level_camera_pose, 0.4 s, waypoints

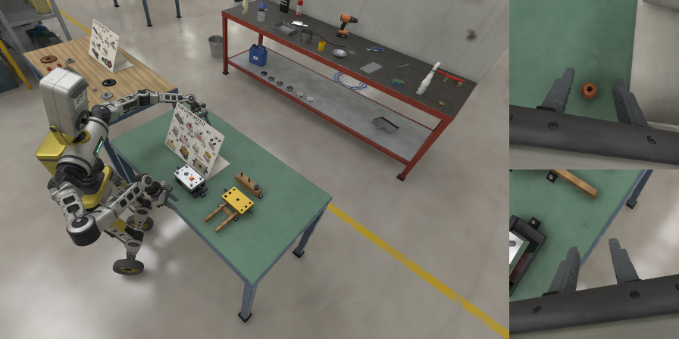R -308 1098 674, 50 87 2, 5 0 -100, 38. L -241 1194 1340, 51 71 -48, -68 0 -73, 50. Base. Camera 2108, 5 77 64, 100 -7 0
R423775419550587502505500400038 L440798585551571452432500427050 B500500500

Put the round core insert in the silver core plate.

L440807585551571452432500427050
